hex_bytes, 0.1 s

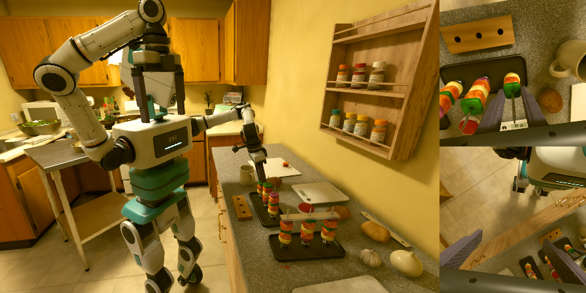R -165 103 587, 0 100 0, 54 0 84, 128. L 193 472 833, 26 97 3, -12 0 99, 34. Base. Camera 1487, -1 33 94, 100 2 0

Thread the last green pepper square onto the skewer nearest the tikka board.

800800800800800800000803801809800800800BF1800800800
